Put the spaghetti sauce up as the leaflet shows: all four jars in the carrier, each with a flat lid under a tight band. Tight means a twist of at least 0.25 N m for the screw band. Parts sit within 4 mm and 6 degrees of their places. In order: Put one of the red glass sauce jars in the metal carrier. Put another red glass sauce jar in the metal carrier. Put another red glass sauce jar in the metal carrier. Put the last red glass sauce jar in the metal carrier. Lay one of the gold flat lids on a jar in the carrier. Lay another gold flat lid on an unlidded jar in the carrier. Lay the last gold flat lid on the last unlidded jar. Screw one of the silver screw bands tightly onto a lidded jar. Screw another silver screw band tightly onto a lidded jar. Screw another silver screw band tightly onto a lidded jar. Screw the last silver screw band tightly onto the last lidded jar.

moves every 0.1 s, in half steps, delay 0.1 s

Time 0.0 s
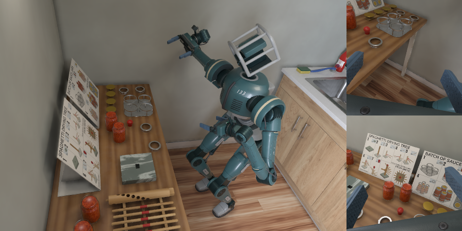C539 R517652585420523444440464571110e553685674 L567707501440534572578506562110e644749454

hold
L504502486500496500500
L509506467500488500500
L515510445500478500500
L518512427500472500500
L521512416500470500500
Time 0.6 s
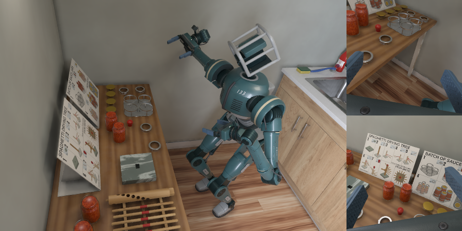C539 R517652585420523444439464571110e553685674 L570708490430534563568505573110e654750456

L522512414500468500500
L521514412500466500500e543514531
L521514412500468500500e534514531
L523514413499468498500e529510527
L524514417499470498500e526508524
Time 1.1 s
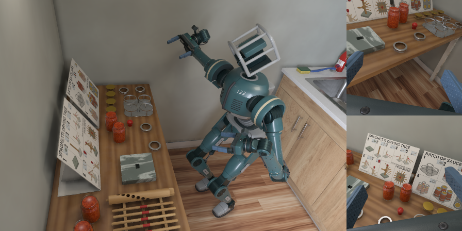C539 R517652585420523444439464571110e553685674 L576712466414534539543505590110e666753463

L518512432500474500500e520506519
L512508449500480500500e511504512
L506504471500490500500
L503502489500496500500
hold
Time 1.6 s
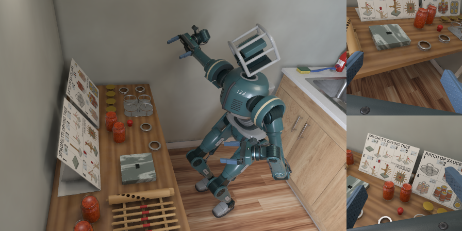C539 R517652585420523444440464571110e553685674 L580714455410534526530505595110e669754466

hold
hold
B502501497
B506504488
B512507475
B518510462
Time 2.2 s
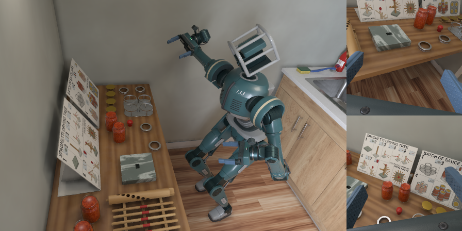C539 R517652586419523446441464573110e554685674 L576714454410534528532505595110e667754465

B524513452
B529516443
B533518435
B536519429
B538520425
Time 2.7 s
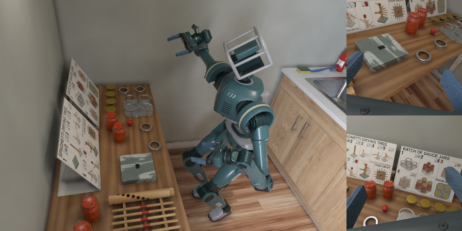C539 R514652596409523466460464584110e572685673 L541714454419534549553505584110e630754443

B538520424
B537519425
B536519426
L498500501 B533518433
B531516439
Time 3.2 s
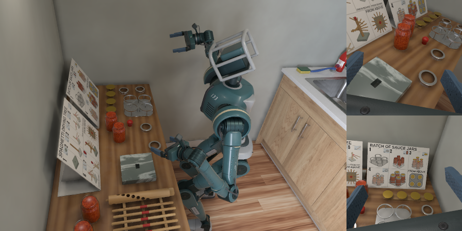C539 R514652609403523493485464592110e591685667 L501714465436534569575505566110e583754429

B527514447
B521512457
B515509469
B509505481
hold
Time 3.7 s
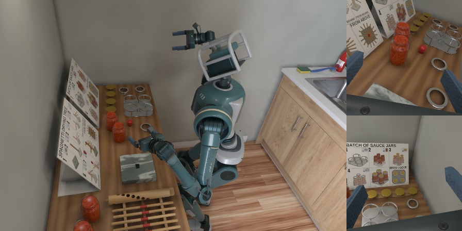C539 R515652615403523507498464593110e600685662 L481714475447534578584505555110e557754427

hold
hold
hold
hold
hold
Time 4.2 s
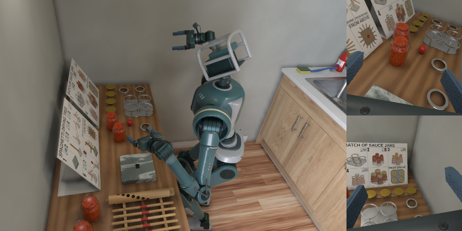C539 R515652615403523507498464593110e600685662 L481714475447534578583505555110e557754428

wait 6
R498500504498500501500
R493500508495500499500
R484500516489498497500
R476502523483496498500
R467506531478496499500e467540507
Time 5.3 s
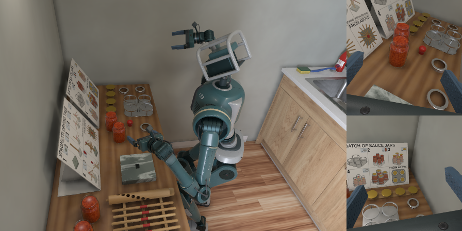C539 R513652618403525505497470595110e597689663 L481714475447534578583505555110e557754428

R454512536475496496500e456542507
R443520537472496495500e445544501
R432528535471494494500e437552499
R418540529469490490500e430554494
R404554518469488486500e421550488
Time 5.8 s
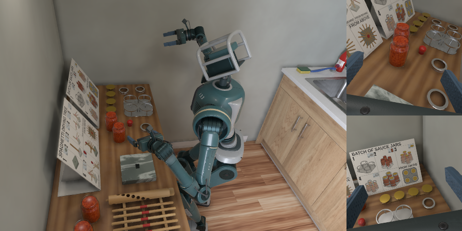C539 R498657627405529493491496600110e582702663 L481714475447534578583505555110e557754428

R393568502469488483500e412550479
R382578480473486481500e405546472
R377588455478484478500e400540463
R377596430483482475500
R381600407490480475500
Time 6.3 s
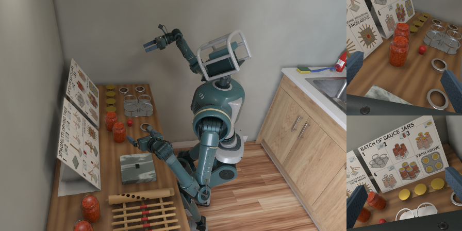C539 R467677623414542471479524595110e555713654 L481714475447534578583505555110e557754428

R390600386498478476500
R403598369504476475500
R419596360510476478500e409496426
R434590358517478481500e421488428
R450582362521480484500e429484425
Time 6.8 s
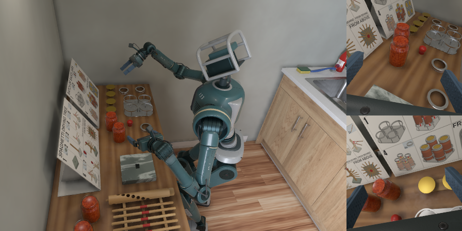C539 R440704589435561455466528589110e530714634 L481714475447534578583505555110e557754428

R463576369524480486500e436482421
R475568381525482488500e447480424
R484560396526482492500e456478431
R488550412525484495500e466482437
R492540431521488497500e474482448
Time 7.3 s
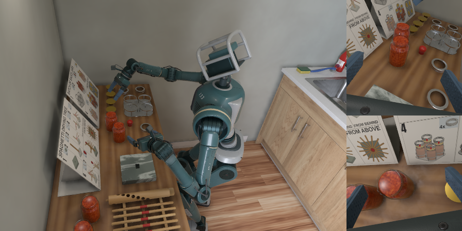C539 R432723556450577461452513587110e516709614 L481714475447534578583505555110e557754428

R495532447518492499500
R497522463516494500500
R500514472512494500500
R500506484
hold
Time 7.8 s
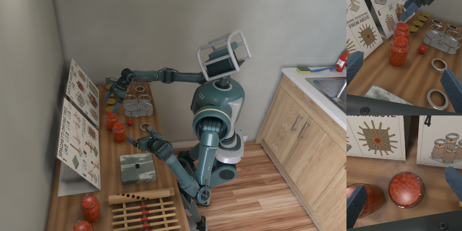C539 R431730544454583469446501584110e512706605 L481714475447534578583505555110e557754428

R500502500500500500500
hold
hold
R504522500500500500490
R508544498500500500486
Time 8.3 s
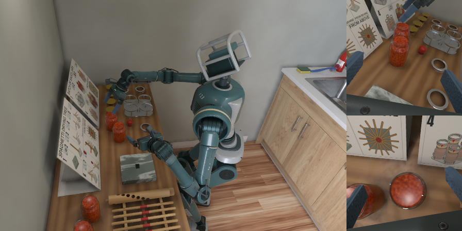C539 R431731543453583469446501584110e513707606 L481714475447534578583505555110e557754428

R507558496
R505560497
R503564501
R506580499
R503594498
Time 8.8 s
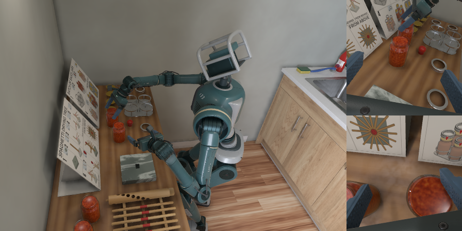C539 R432740543449581470446496584096e515713607 L482713475447533578583506555110e557754428

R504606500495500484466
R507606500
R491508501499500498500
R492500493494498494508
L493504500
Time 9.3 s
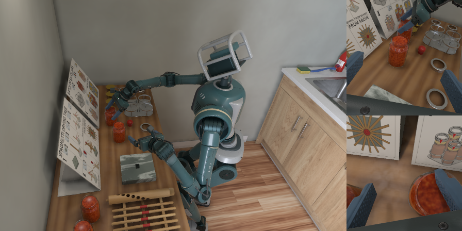C539 R431743545442578475447487584076e516714609 L482713476447534578583506555110e557754428

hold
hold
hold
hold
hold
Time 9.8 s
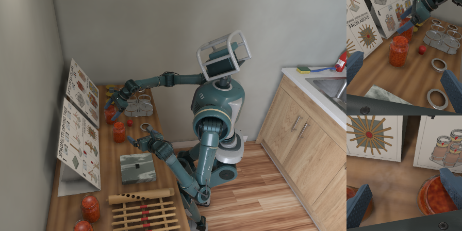C539 R430742543443578473446489584096e515714608 L481714475447534578583505555110e557754428

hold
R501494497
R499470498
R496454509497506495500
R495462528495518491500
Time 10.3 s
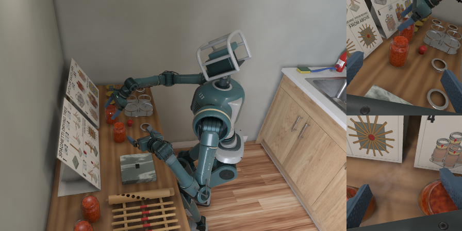C539 R430738543444579473447491584096e515712608 L481714475447534578583505555110e557754428

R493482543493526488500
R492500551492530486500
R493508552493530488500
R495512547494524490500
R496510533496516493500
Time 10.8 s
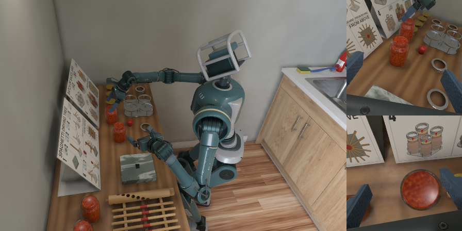C539 R428736555448583481468502595096e514709610 L481714475447534578583505555110e557754428

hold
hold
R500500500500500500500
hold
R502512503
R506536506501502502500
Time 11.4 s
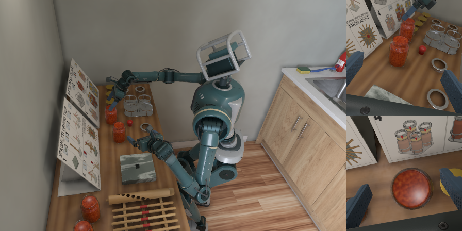C539 R428737559449584482473504596096e515709611 L481714475447534578583505555110e557754428

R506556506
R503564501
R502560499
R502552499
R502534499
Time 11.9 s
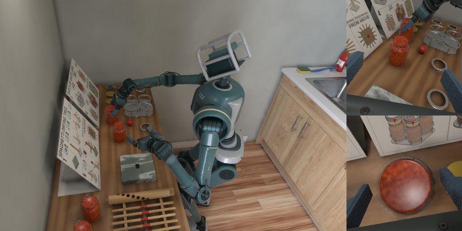C539 R429753559448584483474503596096e518717612 L481714475447534578583505555110e557754428

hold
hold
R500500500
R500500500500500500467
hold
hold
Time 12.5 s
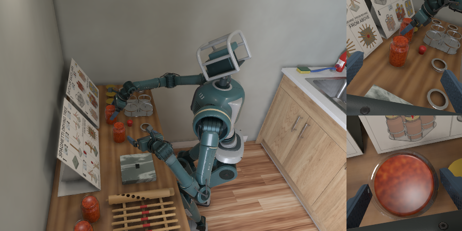C539 R429755559448584483474503596088e518718612 L481714475447534578583505555110e557754428

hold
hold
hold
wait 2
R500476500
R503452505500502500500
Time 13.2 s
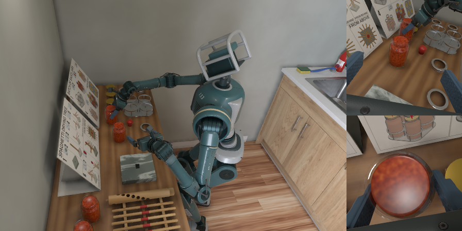C539 R429755559448584483474503597074e518717612 L481714475447534578583505555110e557754428

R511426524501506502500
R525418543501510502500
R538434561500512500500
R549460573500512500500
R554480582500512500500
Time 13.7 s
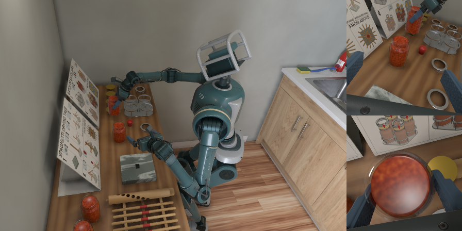C539 R436739569448585488481503598074e522712624 L481714475447534578583505555110e557754428

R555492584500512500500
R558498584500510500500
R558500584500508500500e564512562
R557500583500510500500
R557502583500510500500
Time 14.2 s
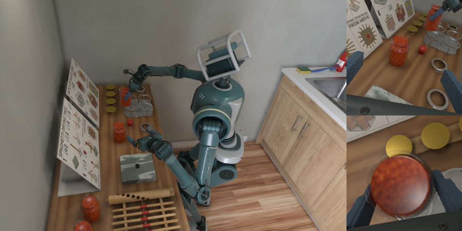C539 R449738590447585492489503599074e534714639 L481714475447534578584505555110e558754428

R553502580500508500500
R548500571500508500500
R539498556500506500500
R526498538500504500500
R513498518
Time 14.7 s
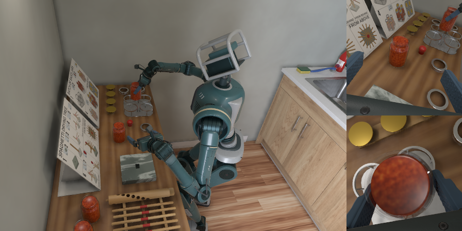C539 R463739610447585496497503600074e553713652 L481714475447534578583505555110e558754428

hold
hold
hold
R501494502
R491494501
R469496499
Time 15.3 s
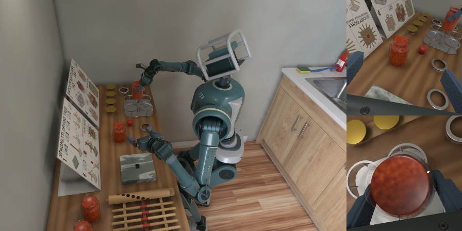C539 R464739612447585497498502600074e553713653 L481714475447534578583505555110e558754428

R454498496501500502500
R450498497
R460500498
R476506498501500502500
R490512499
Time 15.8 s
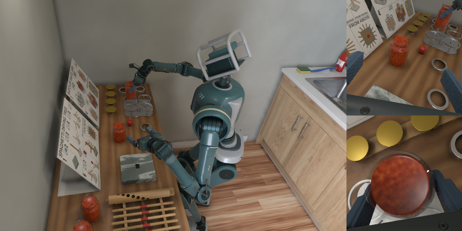C539 R452740611447585497498502600074e544714647 L481714475447534578583505555110e558754428

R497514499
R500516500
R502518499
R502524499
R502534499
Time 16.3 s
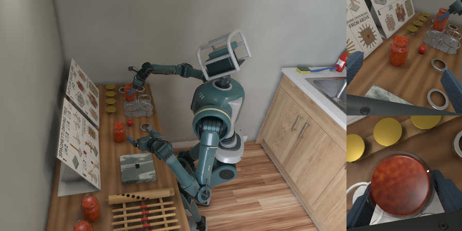C539 R451747611447585498498502600074e545716647 L481714475447534578583505555110e558754428

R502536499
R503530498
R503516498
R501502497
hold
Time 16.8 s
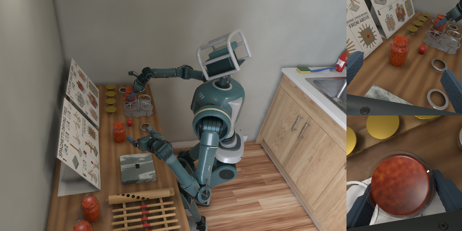C539 R451753611446584498498502600074e547719646 L481714475447534578583505555110e558754428

hold
R501504497500500500513
hold
hold
hold
R501490502 L489504485498494497500
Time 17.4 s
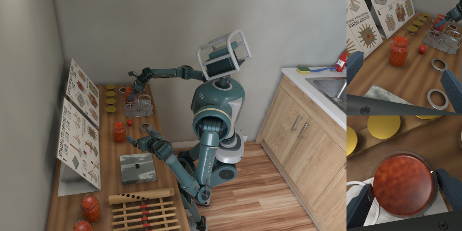C539 R451754611446584498498502600087e547719646 L481714475447534578583505555110e558754428

R501464502 L470514455496482489500
R504440502 L452522429494470482497
R512428505502502499500 L444526415492464479500
R532426512501506497500 L440528408490462478500
R560432521499510498500 L438528404489462476500
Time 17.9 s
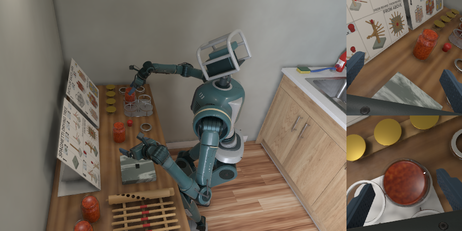C539 R455738612447585499500501600087e546713649 L469720456435547560566497575107e557748421

R581442527498514501500 L441528405490462475496
R589448530497516499500 L442528407491460477500e476466470
R590452529499514498500 L442528407490460478500e473464474
R590452529499512498500 L442528404490460478500
R590454529499512498500 L443528406490460478496
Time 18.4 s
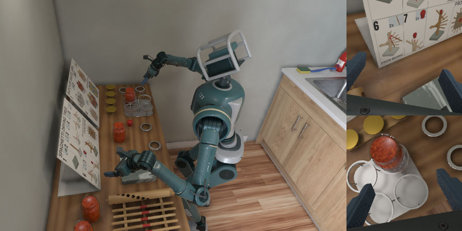C539 R478723620446584505513502599087e563705659 L453728430432566530534493594103e550737413

R588458528499512498500 L444528407490462478500
R574464524499510498500 L443528406490462475500
R554474517499508498500 L446526406490460475500e451442482
R531486510 L450524413491464480497
R512494505499502498500 L459520429491470484500
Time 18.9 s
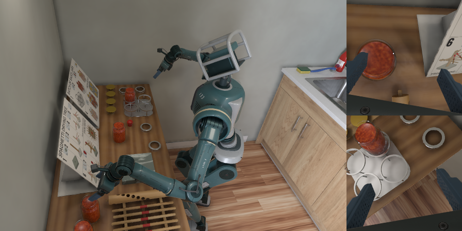C539 R495715625447585509521502598087e577698662 L440735407441581504501497600096e541725407

R503500501 L475510452494480490500
L488504479
hold
hold
hold
hold
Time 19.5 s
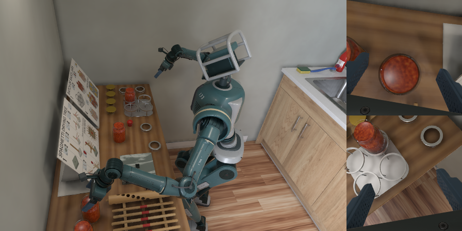C539 R496715625448585509521503598087e579698663 L436737399447584494490500599096e534719407

hold
L499500503
hold
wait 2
L503524498
L508548498500498500500
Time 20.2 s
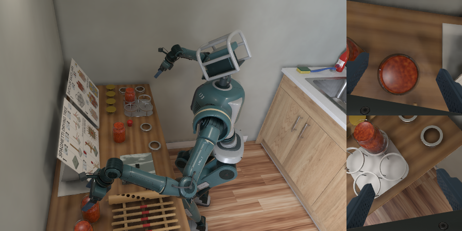C539 R496715626448585509521503598087e579698663 L436739399447584494490500599096e535720407

L505562497
L502562499
L500556500
L500542500e506522510
L500524500
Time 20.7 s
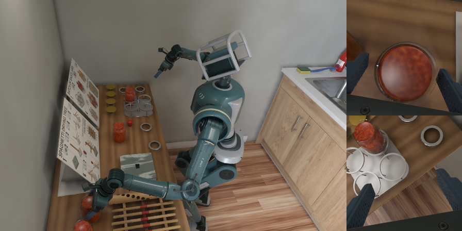C539 R496715625448585509521503598087e579698663 L437754399447584494489500599096e538726409

hold
hold
L500500500500500500467
hold
hold
